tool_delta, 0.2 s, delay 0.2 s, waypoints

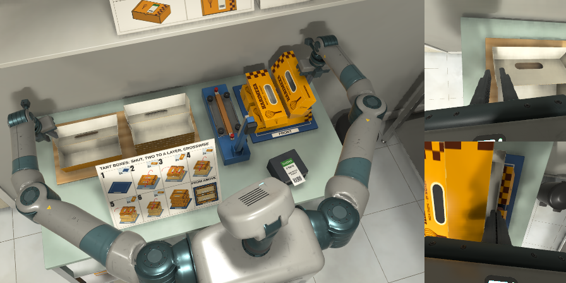R 427 1449 1049, -13 99 -4, 95 14 26, 1. L -586 1479 812, 5 95 30, 91 -17 39, 22. Base. Camera 1578, 3 88 48, 100 -3 0

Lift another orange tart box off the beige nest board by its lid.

R501505505500500500513 L500500504500501500478 B500500500
